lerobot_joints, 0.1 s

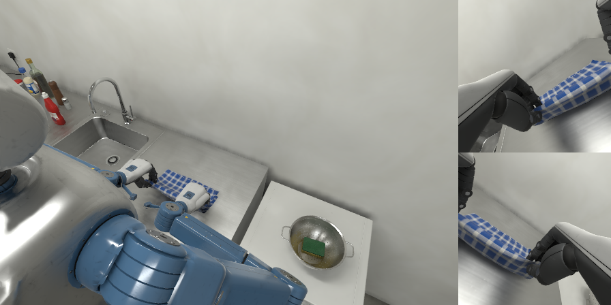R joints 28 36 -82 130 -22 -91 83, 507 -48 160, 31 1 -95, 95 0 31, 0, tips 21 50 176, 34 70 178, 6 71 177, -15 61 79, -31 59 72. L joints 39 59 -93 135 -18 -77 96, 509 203 158, 30 0 -95, -95 0 -30, 0, tips 20 -52 176, 34 -72 177, 7 -72 179, -14 -61 79, -31 -59 72. Torso joints 637. Camera -10 -437 1149, 63 29 -72, 45 -89 3
{"right_j1.pos": 28.1, "right_j2.pos": 36.2, "right_j3.pos": -81.7, "right_j4.pos": 130.0, "right_j5.pos": -21.9, "right_j6.pos": -90.6, "right_j7.pos": 82.9, "right_grip.pos": 0, "right_thumb_x.pos": 21.0, "right_thumb_y.pos": 50.5, "right_thumb_z.pos": 176.1, "right_index_x.pos": 33.8, "right_index_y.pos": 69.9, "right_index_z.pos": 178.1, "right_middle_x.pos": 6.4, "right_middle_y.pos": 71.1, "right_middle_z.pos": 177.2, "right_ring_x.pos": -14.6, "right_ring_y.pos": 60.9, "right_ring_z.pos": 79.4, "right_little_x.pos": -31.1, "right_little_y.pos": 59.2, "right_little_z.pos": 72.4, "left_j1.pos": 39.1, "left_j2.pos": 58.6, "left_j3.pos": -92.9, "left_j4.pos": 135.1, "left_j5.pos": -18.3, "left_j6.pos": -77.5, "left_j7.pos": 95.8, "left_grip.pos": 0, "left_thumb_x.pos": 19.7, "left_thumb_y.pos": -52.0, "left_thumb_z.pos": 176.3, "left_index_x.pos": 33.7, "left_index_y.pos": -72.2, "left_index_z.pos": 176.8, "left_middle_x.pos": 7.5, "left_middle_y.pos": -72.4, "left_middle_z.pos": 178.6, "left_ring_x.pos": -14.3, "left_ring_y.pos": -61.1, "left_ring_z.pos": 79.4, "left_little_x.pos": -31.0, "left_little_y.pos": -59.3, "left_little_z.pos": 72.2, "t1.pos": 637.0}

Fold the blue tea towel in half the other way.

{"right_j1.pos": 24.9, "right_j2.pos": 36.7, "right_j3.pos": -85.5, "right_j4.pos": 128.9, "right_j5.pos": -31.1, "right_j6.pos": -89.8, "right_j7.pos": 86.2, "right_grip.pos": 0, "right_thumb_x.pos": 25.1, "right_thumb_y.pos": 83.8, "right_thumb_z.pos": 163.1, "right_index_x.pos": 28.4, "right_index_y.pos": 53.4, "right_index_z.pos": 170.4, "right_middle_x.pos": 7.0, "right_middle_y.pos": 56.6, "right_middle_z.pos": 169.1, "right_ring_x.pos": -14.9, "right_ring_y.pos": 61.4, "right_ring_z.pos": 78.9, "right_little_x.pos": -30.2, "right_little_y.pos": 58.8, "right_little_z.pos": 73.3, "left_j1.pos": 34.5, "left_j2.pos": 58.4, "left_j3.pos": -95.3, "left_j4.pos": 134.0, "left_j5.pos": -28.8, "left_j6.pos": -78.5, "left_j7.pos": 99.5, "left_grip.pos": 0, "left_thumb_x.pos": 24.9, "left_thumb_y.pos": -85.6, "left_thumb_z.pos": 163.0, "left_index_x.pos": 29.5, "left_index_y.pos": -59.7, "left_index_z.pos": 171.8, "left_middle_x.pos": 7.1, "left_middle_y.pos": -55.5, "left_middle_z.pos": 169.0, "left_ring_x.pos": -14.5, "left_ring_y.pos": -61.5, "left_ring_z.pos": 79.0, "left_little_x.pos": -30.4, "left_little_y.pos": -59.2, "left_little_z.pos": 72.2, "t1.pos": 636.6}
